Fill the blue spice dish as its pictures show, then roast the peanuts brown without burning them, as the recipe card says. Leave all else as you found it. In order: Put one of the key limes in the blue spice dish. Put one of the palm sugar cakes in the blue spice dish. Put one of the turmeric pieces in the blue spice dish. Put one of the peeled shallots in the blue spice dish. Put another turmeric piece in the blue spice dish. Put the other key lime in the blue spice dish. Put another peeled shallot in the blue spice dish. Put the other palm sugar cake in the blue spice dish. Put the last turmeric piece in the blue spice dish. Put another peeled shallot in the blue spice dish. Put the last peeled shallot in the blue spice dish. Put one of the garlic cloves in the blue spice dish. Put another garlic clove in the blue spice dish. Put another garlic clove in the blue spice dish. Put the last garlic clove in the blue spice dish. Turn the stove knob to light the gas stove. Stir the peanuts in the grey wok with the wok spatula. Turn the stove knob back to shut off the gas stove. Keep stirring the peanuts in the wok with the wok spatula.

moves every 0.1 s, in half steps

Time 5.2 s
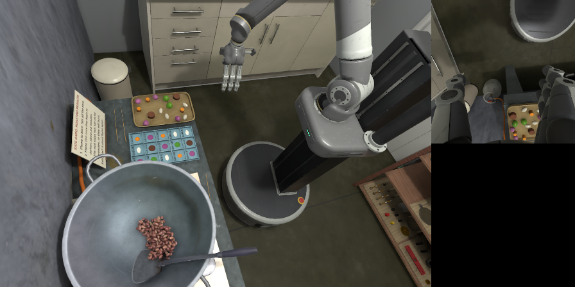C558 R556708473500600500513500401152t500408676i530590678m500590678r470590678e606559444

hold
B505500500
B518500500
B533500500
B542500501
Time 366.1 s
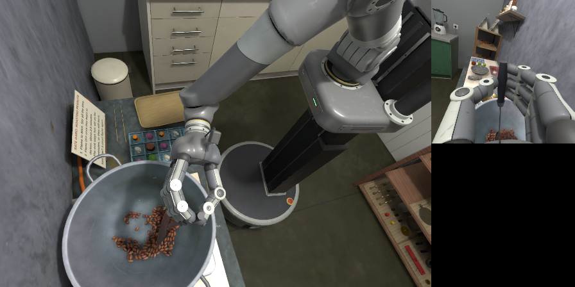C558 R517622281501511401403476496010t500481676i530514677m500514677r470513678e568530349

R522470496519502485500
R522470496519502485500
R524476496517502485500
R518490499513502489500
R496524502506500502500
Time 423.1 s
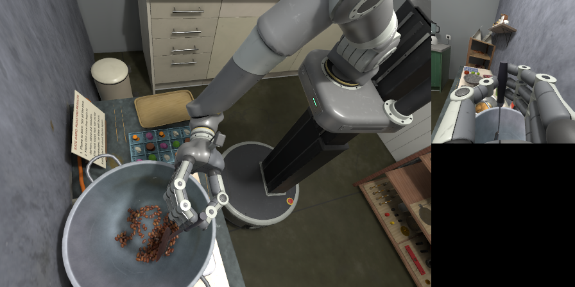C558 R518621280495495400403476506010t500481676i530515678m500514677r470513677e563535350

R526466494509498481500i500484493
R528478494509498483500
R524494496507500485500
R500524500504500498500
R476548504503500512500e474538480
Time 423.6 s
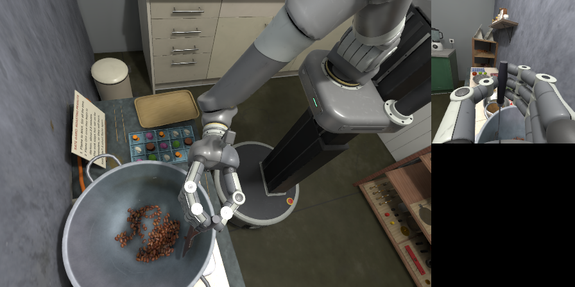C558 R523619278496503400401488504010t500481676i530514677m500514677r470513677e569528351

R466548506503500518500
R468536506505500520500
R471526508505500520500
R469524510503500518500
R465520509503500518500
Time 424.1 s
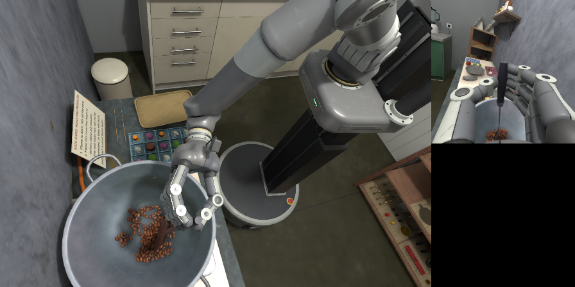C558 R514629280495506400404471503010t500481676i530514677m500514677r470513677e563537347

R466514506505502518500
R472494506507502516500e509500489
R478478508511500511500e521484488
R480476507517500509500
R478480508521500509500
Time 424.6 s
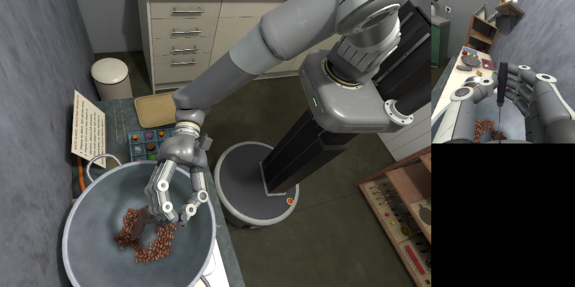C558 R507628282494514401409459500010t500481676i530514677m500514677r470513677e566536345

R479484510523500508500
R477490512525500508500
R477500516523498508500
R483512515519498507500
R502524502508500497500e505510486
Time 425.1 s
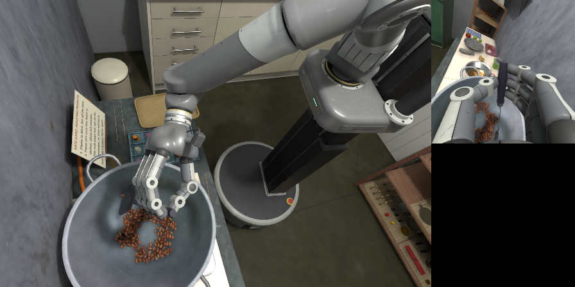C558 R501628286494534406412454489010t500481676i530514677m500514677r470513677e572532342

R525528488495504488500e497514490
R535520483489506485500e494508498
R535504485489504485500e496498506
R535494489489504485500e501492508
R535488489489504485500
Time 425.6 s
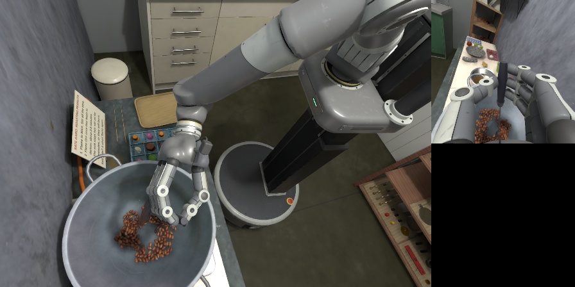C558 R509631282494527404406466496010t500481676i530514677m500514677r470513677e571533341

R533480490487502485500
R527470490483500487500
R520464495479500491500
R518464497476500496500
R520470497474500496500
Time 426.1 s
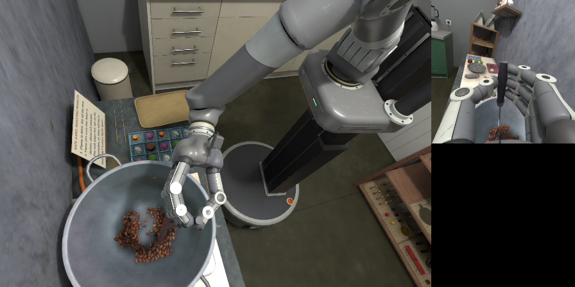C558 R516623280495510401403475502010t500481676i530514677m500514677r470513677e569530347

R520480497471498494500e467518518
R520484499471498494500
R518484497472498496500
R518488497472498496500
R518494495476498496500
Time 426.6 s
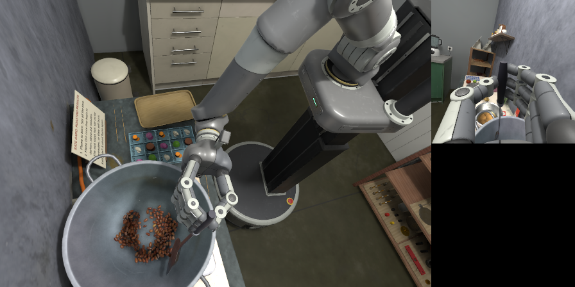C558 R522617279496484401402481507010t500481676i530514677m500514677r470513677e559536353

R510498497486498497500
hold
R502498500498500500500
R502498500
hold
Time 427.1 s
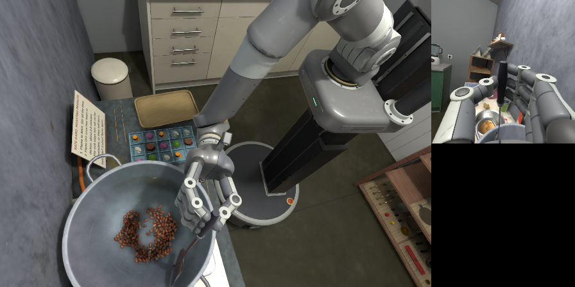C558 R523617278496477403402483508010t500481676i530514677m500514677r470513677e556539355

hold
hold
hold
R486530503505502508500
R472558506509504513500e486540479
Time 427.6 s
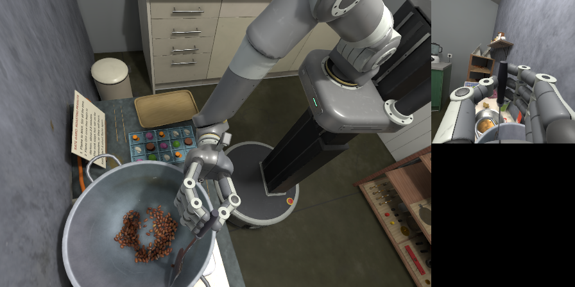C558 R522619279496479402402481508010t500481676i530514677m500514677r470513677e556541354

R465556509511504515500e490538477
R466538506511504517500
R469524508511504517500
R467520508511504517500
R464514507513504517500
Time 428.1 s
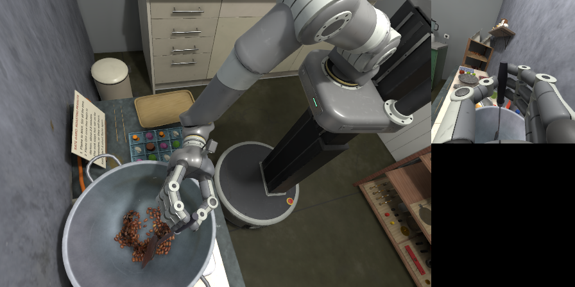C558 R512630281495488401407465509010t500481676i530514677m500514677r470513677e554547350

R466506504513504515500
R470484506513504513500e523480484
R473466508513504513500e531466486
R473470508515502513500e529470486
R469488508517502513500
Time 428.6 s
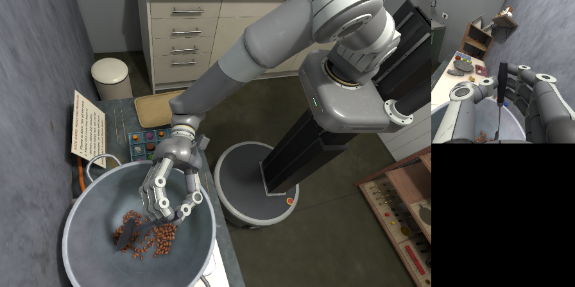C558 R504627282494501400412452505010t500481676i530514677m500514677r470513677e560542346

R467506508517502515500
R473518508515502513500
R498526504506500500500
R524524496499500488500
R536516493497502484500
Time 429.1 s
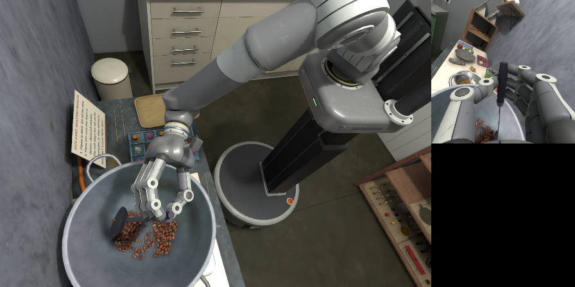C558 R501632283493510401414449501010t500481676i530514677m500514677r470513677e561544344

R537504491497500482500
R538494493497500482500e512488497
R536490493497500482500
R535488491497500482500
R532482494497498482500
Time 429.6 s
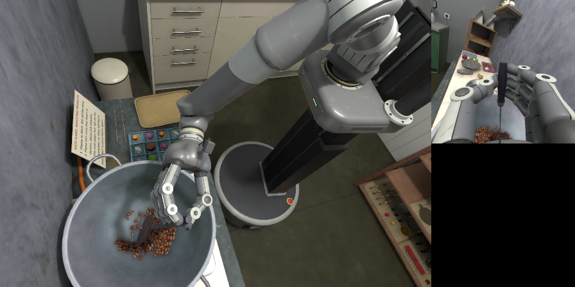C558 R511631281494508400406465503010t500481676i530514677m500514677r470514678e564540344

R526464496501498484500
R522448496507500485500
R522452494513500485500e556444500
R524464494517500485500e558452494
R524470494517502483500
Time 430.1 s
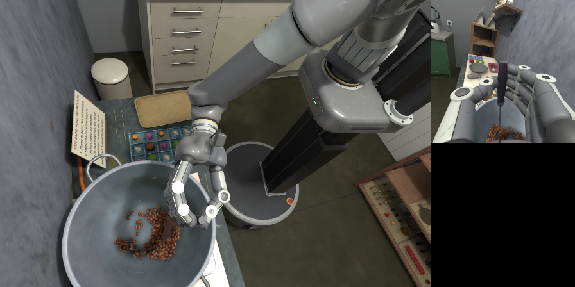C558 R518621280496517401402480501010t500481676i530514677m500514677r470513678e575527345

R522470494517502483500
R522476496517502485500
R518488499513502489500
R498524502506500500500
R476554504501496512500e464544475
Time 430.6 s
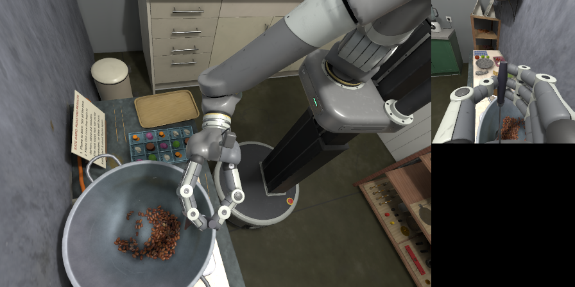C558 R523617279496529404400491501010t500481676i530514677m500514677r470513677e584520346

R464556507497496518500e456552473
R467542508495496520500
R471528510497496520500
R469522512497496520500
R467518508495496520500
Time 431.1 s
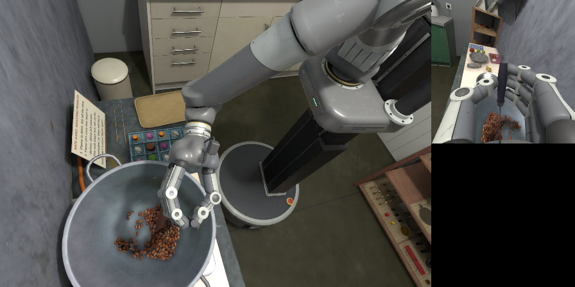C558 R513629281496525403404472497010t500481676i530514677m500514677r470513678e573532341

R467512508495498520500
R474490506489500517500
R484470503483500513500e481508515
R486478503479500514500e471518516
R484494499475500514500e455536519
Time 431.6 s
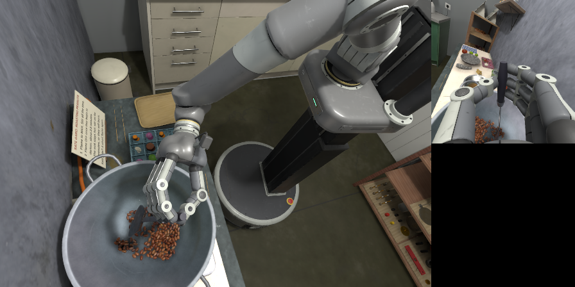C558 R506627282494512401410457501010t500481676i530514677m500514677r470513678e566537344

R480504497473500514500e447546522
R480506497473500516500e449550522
R482512497475502516500e451556520
R484520495477502514500
R488516495
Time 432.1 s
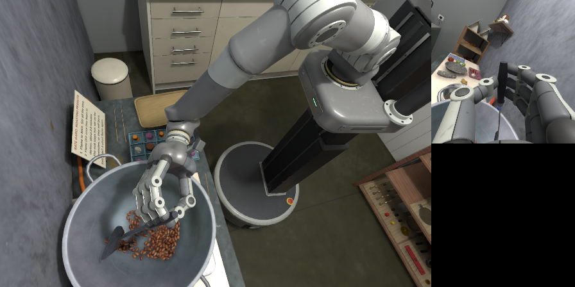C558 R501629281493487401416447513010t500481676i530514677m500514677r470513677e552551350

R496504498496500502500
R502496502
hold
hold
hold
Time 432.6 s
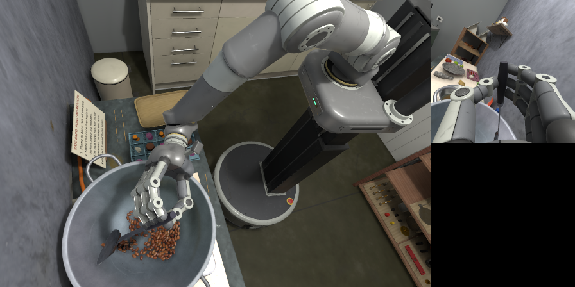C558 R500630281493486401417447514010t500481676i530514677m500514677r470513677e551552350

hold
R516510499502502494500
R532520498503502486500
R538512497505498482500
R536498497505496482500
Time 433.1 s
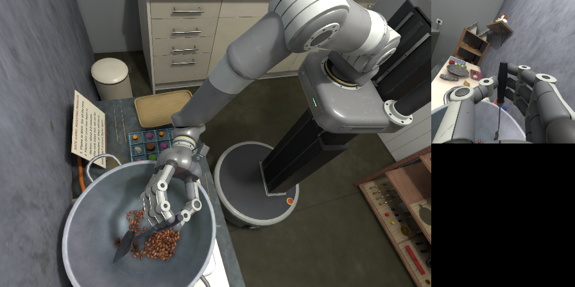C558 R506633280492489401412454513010t500481676i530514677m500514677r470513677e553551349

R536490499505496482500e520472493
R536484497505496482500e524468492
R532468496505498484500e528458498
R528454496503498484500e534448504
R528452496505496484500
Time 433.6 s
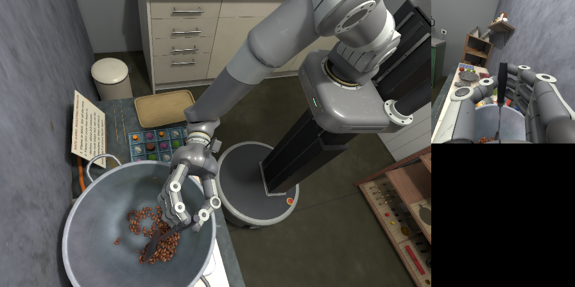C558 R515626280492494400405470509010t500481676i530514677m500514677r470513677e560540349

R528458496507496483500
R528460494507498481500
R530464494507500481500
R530476494507498481500
R524492494505498486500
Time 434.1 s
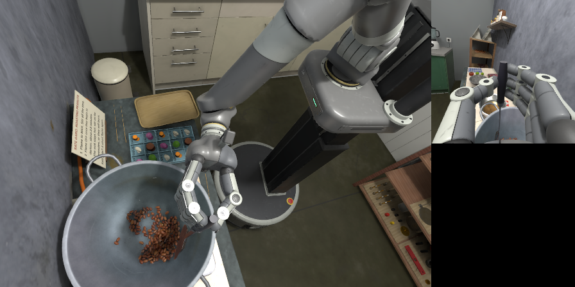C558 R523616278494502400401487506010t500481676i530514677m500514677r470513677e571526351

R500522498504500498500e499510486
R478548504505500512500e478536476
R468550506505500518500e472542480
R467538508503500518500
R469528510503500518500
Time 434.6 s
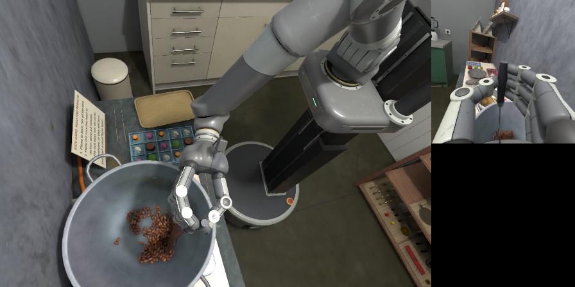C558 R518626279494505400402479505010t500481676i530514677m500514677r470513677e566534347

R469524510505500518500
R467520508505502518500
R467514508505502518500
R471500508507500518500
R475486508509500513500e515492489
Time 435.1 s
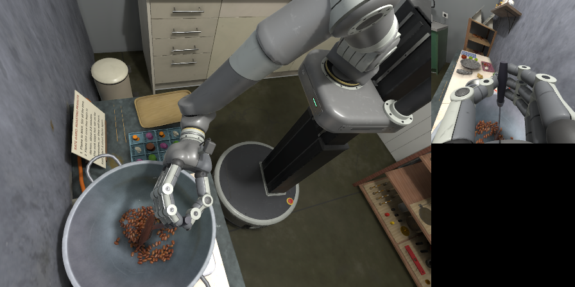C558 R509631281493509401407463503010t500481676i530514677m500514677r470513677e563538345

R478476506515500509500
R482476505521500507500
R481482509523500508500
R481490513525500508500
R479502516525498506500
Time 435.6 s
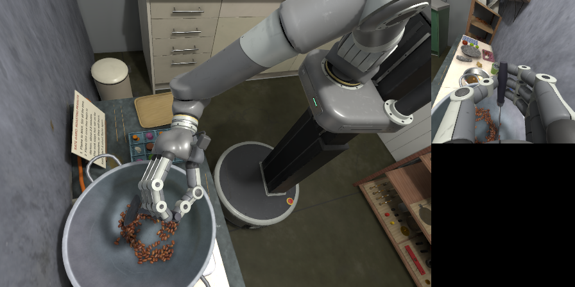C558 R503626284492527404410456495010t500481676i530514677m500514677r470513677e572532342

R483512513520498505500
R502524502508502497500e505510486
R525528490495504490500e497514490
R535518483489504487500e494508498
R535502485487504485500e494498506
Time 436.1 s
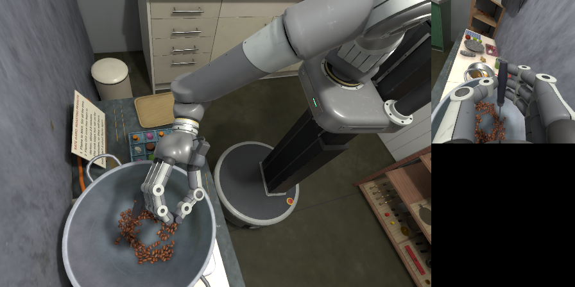C558 R506632283493531405408461494010t500481676i530514677m500514677r470513677e573534340

R533494488489504485500e499492508
R531488490489504485500e501490510
R529478490487502487500e499488514
R525466492483500489500e497486518
R522462494481500491500
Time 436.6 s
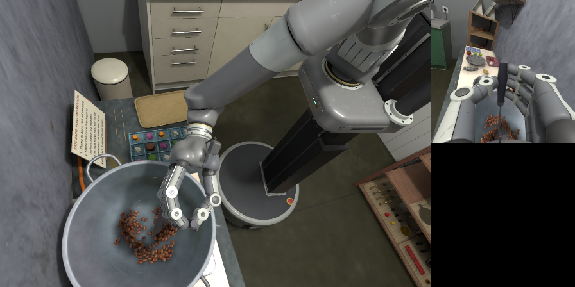C558 R514627280493519402404473501010t500481676i530514677m500514677r470513677e573530343

R520464497477500494500
R522472496475500494500
R520480497473500494500
R520480497473498494500
R522480496473498494500
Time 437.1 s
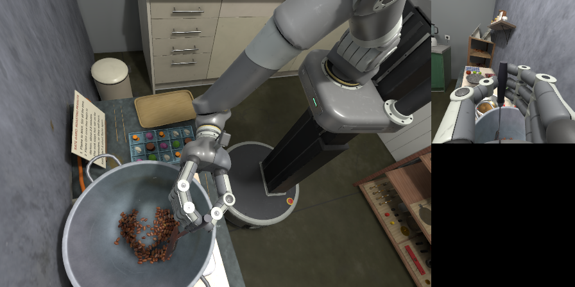C558 R520619279493497400402481507010t500481676i530514677m500514677r470513677e566531350

R522486496473498494500
R518494495478498496500e467530512
R508496497486498497500e480522503
R504498500
hold
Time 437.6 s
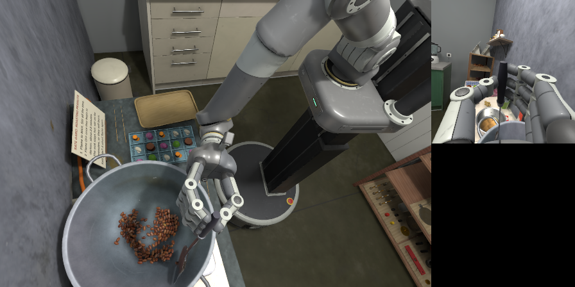C558 R523616278494481402401486509010t500481676i530514677m500514677r470513677e560536353

hold
hold
hold
R486530503503502508500
R472560506507504514500
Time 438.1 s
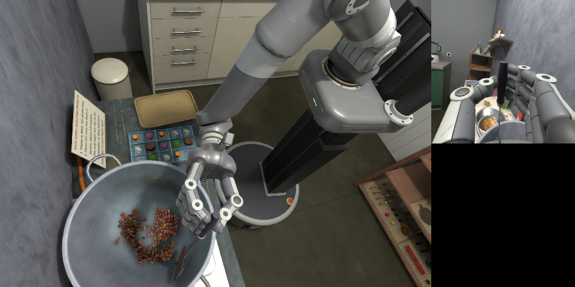C558 R523618278494482402402483509010t500481676i530514677m500514677r470513677e559538352

R465560509511504515500
R465540509511504517500
R469526508511504519500e503516480
R466520506511504517500e507512479
R464518507511504517500e507508483
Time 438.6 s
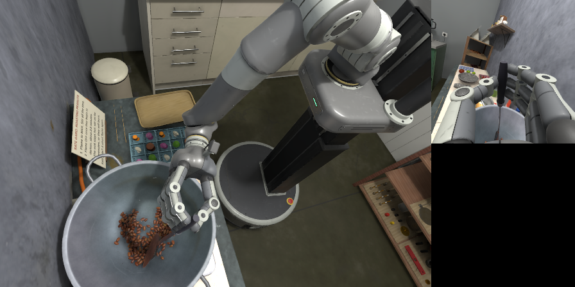C558 R513630280493491401406467510010t500481676i530514677m500514677r470513677e556546348

R464510507511504517500
R469486508513504515500
R473466508513502513500
R473468508515502513500
R467488508517502515500
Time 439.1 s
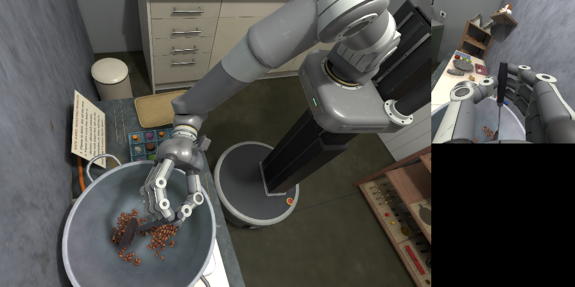C558 R504627282492502400412453506010t500481676i530514677m500514677r470513677e561541345

R465506509515502515500e513504481
R471518508513502513500
R498526502506502502500
R526526496499500488500
R538516493497500482500
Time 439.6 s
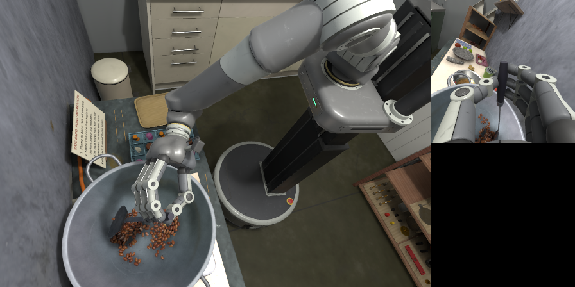C558 R501632283491510401414450503010t500481676i530514677m500514677r470513677e562543342

R538502493497500482500
R535494491497500482500
R533490492495500484500e510486499
R533488492495500482500e510486499
R533482492497498482500e514478505
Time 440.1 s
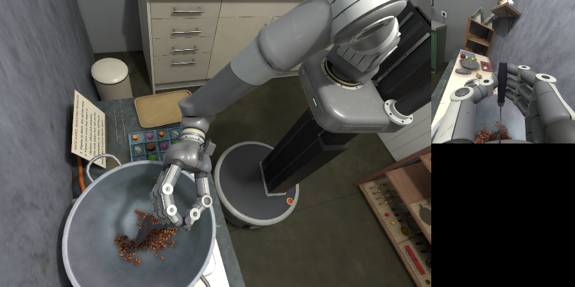C558 R511631281492508401406465505010t500481676i530514677m500514677r470514678e564539343

R530464494501498484500e529462506
R524450496507500485500
R522452496511500485500
R524464494515500483500
R522468494517502481500
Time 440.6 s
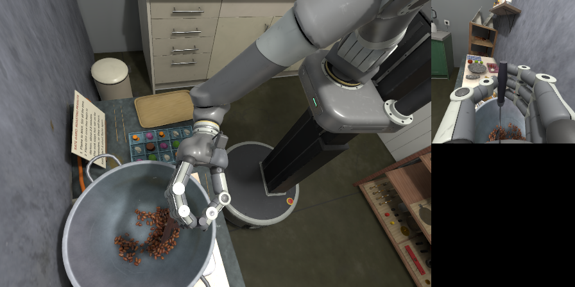C558 R518621279494516402402480503010t500481676i530514677m500514677r470514678e576526345

R522468494517502483500
R524474494515502485500
R518490497513502487500e538476499
R496526502508500499500e501512482
R476556504501496512500e462544473
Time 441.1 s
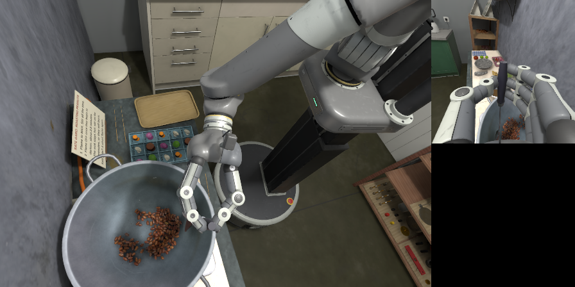C558 R522618278495529404401490503010t500481676i530514677m500514677r470513678e585520345

R466558506497496518500e452552477
R465542511495496520500e459544485
R469528512497496520500
R469522512497496520500
R467518510497498520500
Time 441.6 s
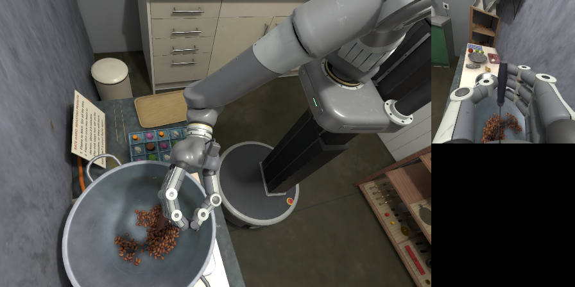C558 R513630280494525403404473499010t500481676i530514677m500514677r470513678e574532341

R467512508495498520500
R476488506489498519500
R484470503483500513500
R484476503477500514500
R484496501475500516500e455538515
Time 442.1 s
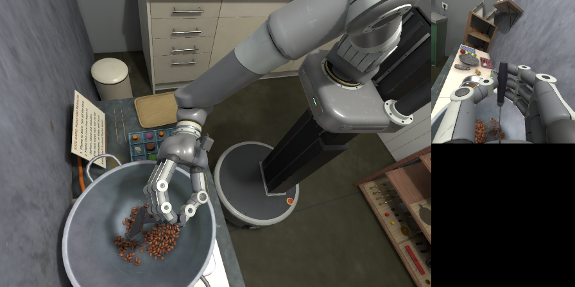C558 R506627282492511401409458503010t500481676i530514677m500514677r470513678e566536344

R482506499473500514500e451548514
R482506495473500514500
R482512495475502516500
R484520495477502514500
R490516495486502507500
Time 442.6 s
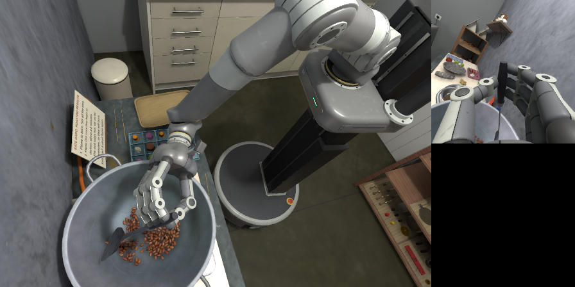C558 R501629281491486401416448515010t500481676i530514677m500514677r470513677e553551349

hold
R502498502498500502500
R502498502
hold
hold
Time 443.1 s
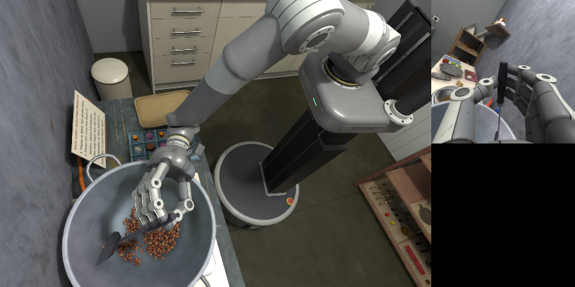C558 R500630280491484402417447516010t500481676i530514677m500514677r470513677e551553350

hold
hold
R516510503503496492500
R530520504505494486500
R536510503505494484500
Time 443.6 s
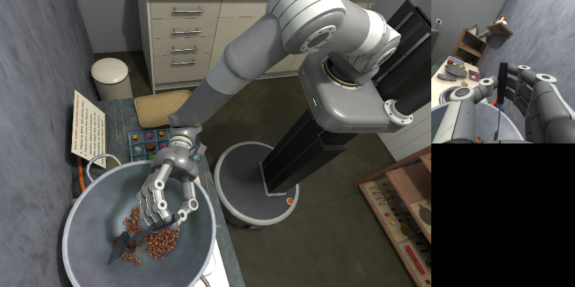C558 R504632281492487401413452513010t500481676i530514677m500514677r470513677e552552349

R536498499505494482500
R534490500505496482500e520472493
R534484498505496482500e524468492
R530468496505496484500e528456498
R526456498505498486500e534448502
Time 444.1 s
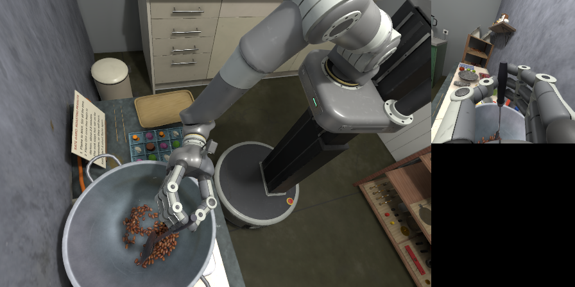C558 R513629280494492400406467508010t500481676i530514677m500514677r470513677e557544348

R526452498507498485500
R528456496507498483500
R530462494507496481500
R528468494507498481500
R526478494507498483500
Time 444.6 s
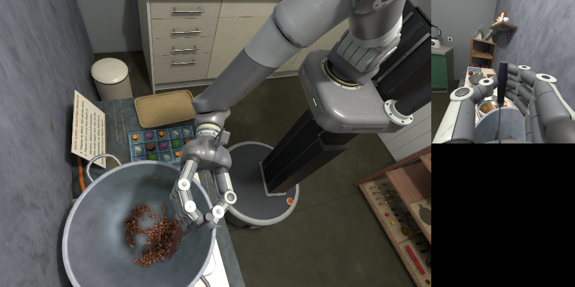C558 R521618279495500400402483505010t500481676i530514677m500514677r470513677e568529350

R524494494507498485500
R502522500506500498500e503508486
R478548504505500512500e482536477
R466548506503500518500e473542482
R467536508503500518500
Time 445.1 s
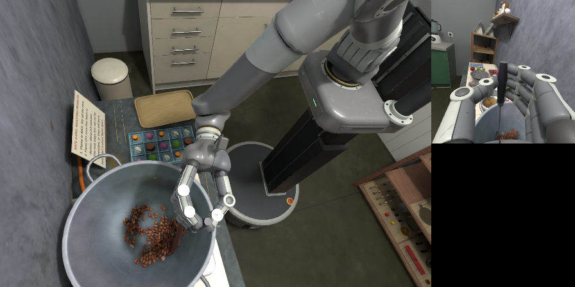C558 R519625279496505400402482503010t500481676i530514677m500514677r470513677e567533347

R469526508505500518500
R469524508505502520500
R466520506503502520500
R468514506503500518500
R473496508507500514500
